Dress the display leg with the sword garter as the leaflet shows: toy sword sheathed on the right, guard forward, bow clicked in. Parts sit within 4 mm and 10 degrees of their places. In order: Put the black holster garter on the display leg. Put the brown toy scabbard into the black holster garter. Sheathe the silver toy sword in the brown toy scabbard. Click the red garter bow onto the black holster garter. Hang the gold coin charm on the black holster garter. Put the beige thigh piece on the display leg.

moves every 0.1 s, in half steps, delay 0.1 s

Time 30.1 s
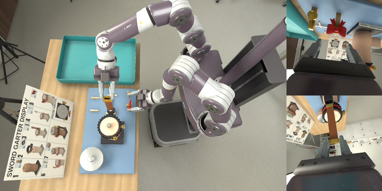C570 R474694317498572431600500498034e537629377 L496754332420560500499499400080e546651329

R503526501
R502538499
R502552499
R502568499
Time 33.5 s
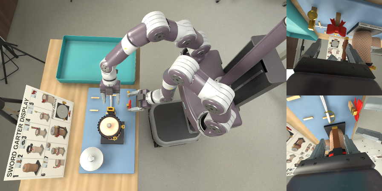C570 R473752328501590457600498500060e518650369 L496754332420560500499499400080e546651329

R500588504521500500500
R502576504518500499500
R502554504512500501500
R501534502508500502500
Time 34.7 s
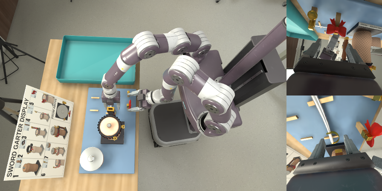C570 R473773327502596471600498500060e512664362 L496754332420560500499499400080e546651329

R501534481
R501530486
R502522490
hold
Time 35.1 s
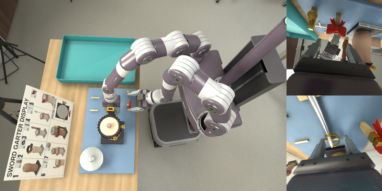C570 R473779325502596471600498500060e511670359 L496754332420560500499499400080e546651329

R502500499
R502498499
hold
hold
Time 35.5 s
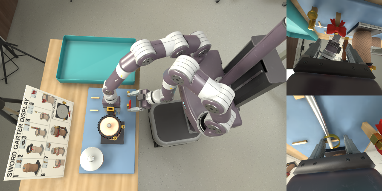C570 R473780324502596471600498500060e511670359 L496754332420560500499499400080e546651329

hold
R503498501500500500460
R503498501500500500460
R503498501500500500460
R500498500500500500462
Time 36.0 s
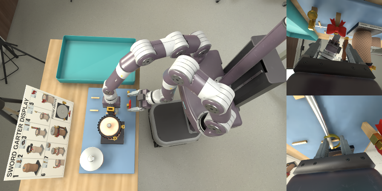C570 R473780324502596471600498500038e511670359 L496754332420560500499499400080e546651329

hold
hold
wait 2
R502482504
R502464508
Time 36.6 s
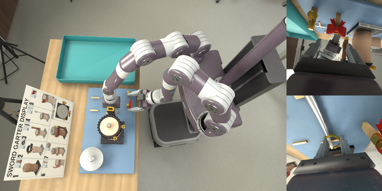C570 R473779324502596471600498500038e511669359 L496754332420560500499499400080e546651329

R503440514493500499500
R503422519484502500500
R503408523477502499500
R504400525473502496500
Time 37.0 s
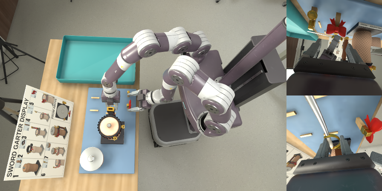C570 R473763328501592461600499499038e514657366 L496754332420560500499499400080e546651329

R503396523471502497500
R503396523469500496500
R505398522467500497500
R504400520464502497500
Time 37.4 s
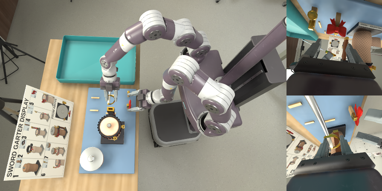C570 R473739334501579439600497498038e520645378 L496754332420560500499499400080e546651329

R505408513462502498500
R506422506462502498500
R507438496462502498500
R507448487462502498500
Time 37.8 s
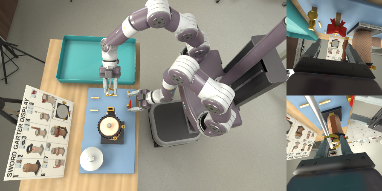C570 R474725335501562422600495497038e523640385 L496754332420560500499499400080e546651329

R507454480462502498500
R507452476462502498500
R506444474462502498500
R506436474462502498500
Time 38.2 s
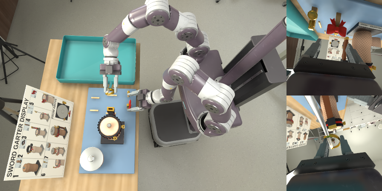C570 R475714330500539408600492497038e522641387 L496754332420560500499499400080e546651329

R506434474462502498500
R506434477462502498500
R505436472462502498500
R505440468462502498500
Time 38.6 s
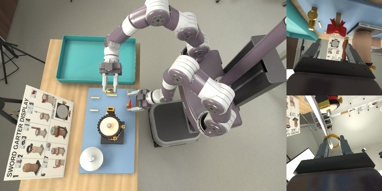C570 R475700325498513401599489497038e522642386 L496754332420560500499499400080e546651329

R505444463462502498500
R504444461463502499500
R505448463467502497500
R504454469470502498500
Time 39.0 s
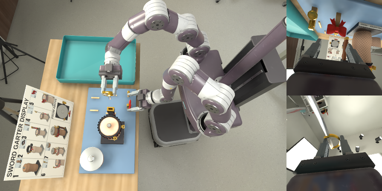C570 R476688318497487401599487498038e521643382 L496754332420560500499499400080e546651329

R503464476477502499500
R502476483486502499500
R504488491
hold
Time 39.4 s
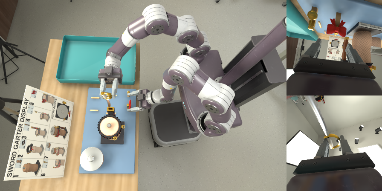C570 R475683314495475403599486498038e521644379 L496754332420560500499499400080e546651329

hold
R502498499
R502500499
R504508498498498501500
R504516498497496499500
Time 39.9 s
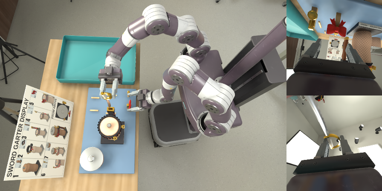C570 R476684314496475403599487499038e520645379 L496754332420560500499499400080e546651329

R502524499
R502528499
R504538498
R504550498
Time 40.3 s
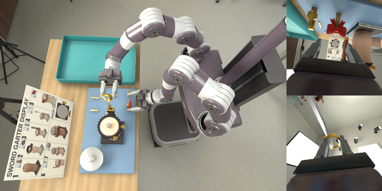C570 R476691314497474403599486501038e517650378 L496754332420560500499499400080e546651329

R502564499
R502576499
R503582501
R503582501
